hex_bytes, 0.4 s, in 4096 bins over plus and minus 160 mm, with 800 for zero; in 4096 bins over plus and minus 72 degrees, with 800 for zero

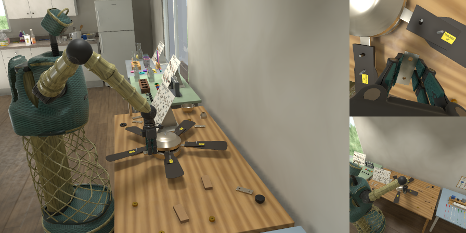R -166 828 1504, 0 100 0, 32 0 -95, 31. Base. Camera 1708, -2 39 92, 100 4 0

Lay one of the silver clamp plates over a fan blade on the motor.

80A6FE7F68017FA738D0F800800800
